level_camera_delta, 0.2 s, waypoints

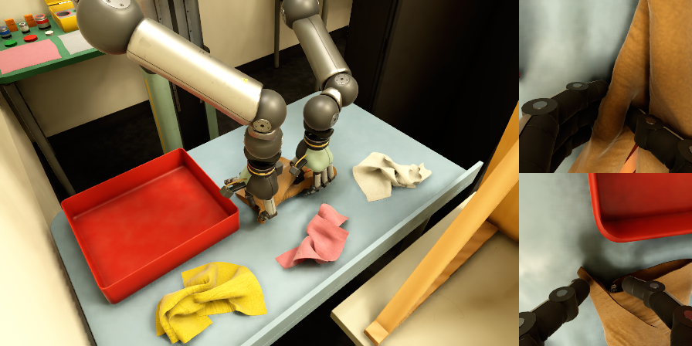R -15 672 555, -7 99 8, -57 -10 81, 28, tips 0 -23 145, 23 102 129, 0 22 146, -23 102 129. L 120 691 654, -3 100 4, -73 -5 68, 20, tips 0 25 144, 23 -6 147, 0 -13 146, -23 -18 146. Base. Camera 714, -1 70 71, 100 2 0

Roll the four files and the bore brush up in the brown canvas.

R503499499500498500492t500505500i500500500m500496500r500500500 L500501500500500500485t500471488i500517492m500516494r500512496 B500500500
